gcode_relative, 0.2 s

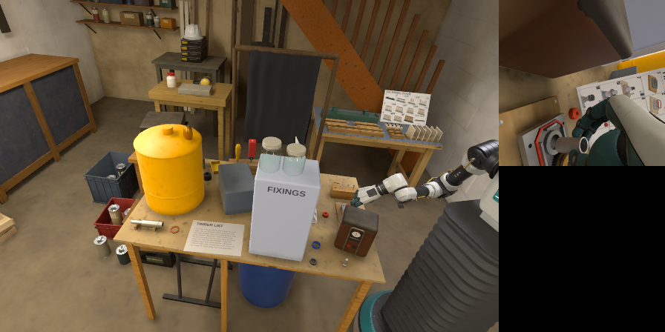R 354 -369 104, 9 -46 -88, 98 19 0, 15, tips 15 32 124, 23 60 125, 7 62 125, -10 43 55, -22 42 51. Base. Camera 1132 532 1038, -18 -80 -57, -98 19 5

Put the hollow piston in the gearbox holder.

G91 G1 X1.8 Y0.3 Z-1.3 A0.0 B0.0 C0.0 S0.0
